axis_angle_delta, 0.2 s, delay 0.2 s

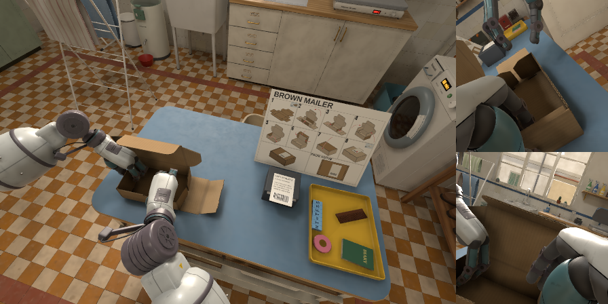R 688 -42 126, 34 30 -89, 92 8 38, 40, tips 22 28 153, 30 89 155, 6 88 155. L 746 135 40, 0 -4 -100, -9 100 -4, 15, tips 21 -40 152, 30 -76 154, 6 -76 153. Base. Camera 443 -297 730, 60 14 -79, 28 -96 5

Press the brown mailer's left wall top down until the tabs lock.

right position: -2.2 11.2 -1.0; rotation: -0.29 -0.89 -0.35 6.1; thumb: 0.0 -0.1 0.0
left position: 0.0 0.0 -0.1; gripper: 0.0; thumb: 0.1 -0.3 0.0; index: 0.0 0.3 -0.1; middle: 0.0 0.1 0.0
base: 0.0 0.0 0.0
